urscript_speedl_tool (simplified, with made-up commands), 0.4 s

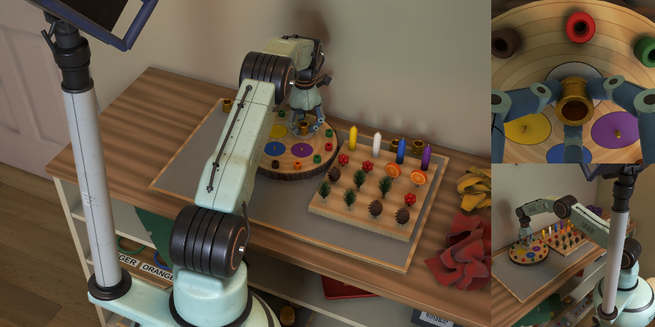R 114 1200 1445, 0 100 0, 21 0 -98, 25, tips 0 -19 146, 19 10 146, -18 11 146. Base. Camera 1258, -3 68 73, 100 4 0

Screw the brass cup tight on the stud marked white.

speedl(in_tool([0.000, 0.000, 0.000, 0.00, 0.00, 0.79]), a=5)
rq_move(237)
set_thumb([0.000, 0.000, 0.000])
set_index([0.000, 0.000, 0.000])
set_middle([0.000, 0.000, 0.000])
set_base([0.000, 0.000, 0.000])
